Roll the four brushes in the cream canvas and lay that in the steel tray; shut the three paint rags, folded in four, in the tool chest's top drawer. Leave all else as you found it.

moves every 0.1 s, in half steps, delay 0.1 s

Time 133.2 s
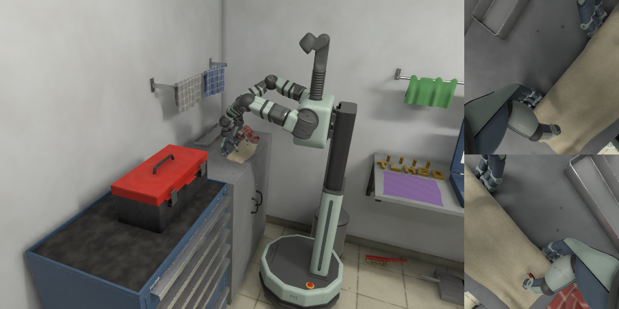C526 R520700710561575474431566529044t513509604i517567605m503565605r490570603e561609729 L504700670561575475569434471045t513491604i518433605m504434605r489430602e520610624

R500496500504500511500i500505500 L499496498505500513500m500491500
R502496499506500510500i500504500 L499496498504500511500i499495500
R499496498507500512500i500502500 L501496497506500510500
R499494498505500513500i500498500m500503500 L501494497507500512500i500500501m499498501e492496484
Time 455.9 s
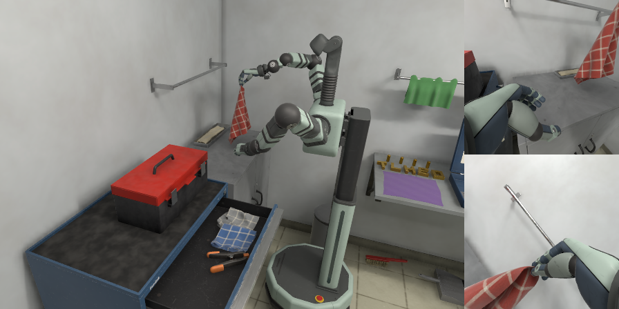C526 R514603693448585507416448513000t510534606i517542605m503542606r489538602e619577718 L518666602527564572594500465049t512492604i518430605m503430605r490429602e550589513

R504494494500472504500
R503494497500472504500
R503496497499472503500
R505496496501472502500
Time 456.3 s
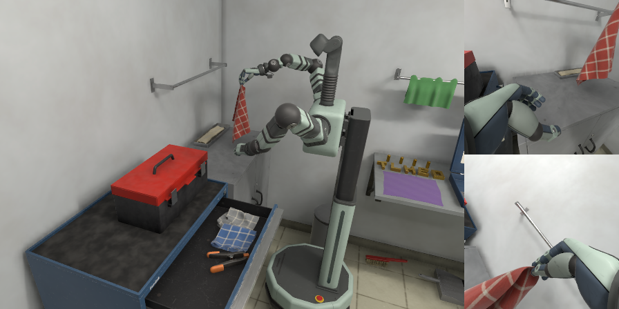C526 R514602691446584494416446493000t510533606i517542605m503542606r489538602e623585725 L518666602527564572594500465049t512492604i518430605m503430605r490429602e550589513

R505494496500472504500
R505494496500472504500
R503496497499472503500
R503496497499472503500
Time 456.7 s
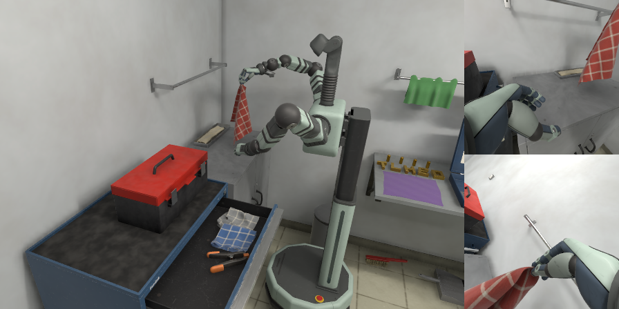C526 R515601690446583483421444476000t510533606i517541605m503542606r489538602e624590728 L518666602527564572594500465049t512492604i518430605m503430605r490429602e550589513

R503496497499472503500
R504496494499472503500
R504498494499472503500m501492496
R504498494497472503500
